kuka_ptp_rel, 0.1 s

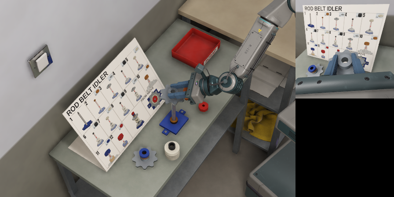R joints -20 35 55 115 -125 51 -58, 430 517 204, 73 53 -43, 59 -81 0, 33. Torso joints 454. Camera -399 1219 1621, 49 -35 -80, -64 -76 -6

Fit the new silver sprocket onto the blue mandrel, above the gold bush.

PTP_REL {A1 -0.10, A2 0.99, A3 -0.08, A4 0.21, A5 -1.06, A6 0.76, A7 0.60}
GRIP(22.0)
